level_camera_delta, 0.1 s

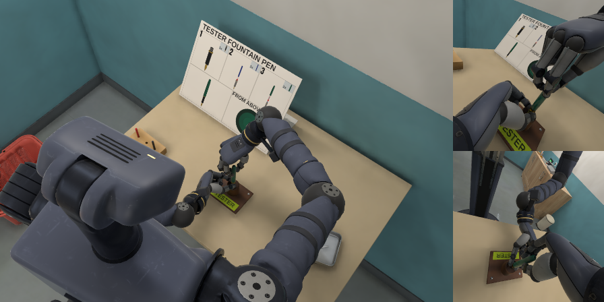R 21 1135 637, 1 100 0, -94 1 -33, 6, tips 14 36 124, 24 58 125, 6 58 124, -10 41 58, -22 41 52. L 13 1211 636, 84 50 23, 26 0 -96, 0, tips 15 -36 124, 16 -55 126, 6 -45 62, -11 -43 55, -22 -42 50. Base. Camera 1274, 0 85 53, 100 0 0

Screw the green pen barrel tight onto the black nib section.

R499499499501553501494t503511497i499493498m500496499r499501499l500501499 L500500500t506466483i508535480m500500500r500500500l500500500 B500500500
